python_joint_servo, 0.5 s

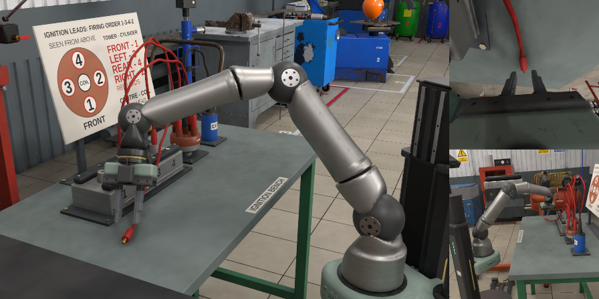R joints 63 36 48 82 2 66 101, 574 -218 869, 26 39 -88, -82 57 0, 31. Torso joints 293. Base. Camera 832 754 1397, -43 -83 -35, -89 46 0
arm.servo_j([1.106, 0.625, 0.832, 1.438, 0.034, 1.151, 1.762])
arm.gripper.move(0.031)
torso.move(0.293)
base.move(0.000, 0.000, 0.000)

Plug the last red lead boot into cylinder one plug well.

arm.servo_j([1.103, 0.633, 0.826, 1.446, 0.031, 1.131, 1.754])
